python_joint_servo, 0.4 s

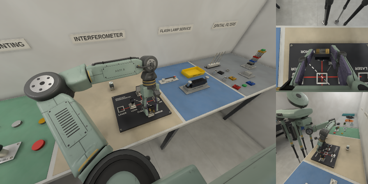R joints -33 106 80 121 -130 -91 -89, 484 -200 66, -37 1 -93, 0 100 1, 52. Torso joints 613. Base. Camera 232 -29 493, 67 -25 -70, -35 -94 0
arm.servo_j([-0.571, 1.846, 1.402, 2.104, -2.268, -1.586, -1.560])
arm.gripper.move(0.052)
torso.move(0.613)
base.move(0.000, 0.000, 0.000)

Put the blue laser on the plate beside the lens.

arm.servo_j([-0.579, 1.901, 1.318, 2.058, -2.356, -1.648, -1.558])
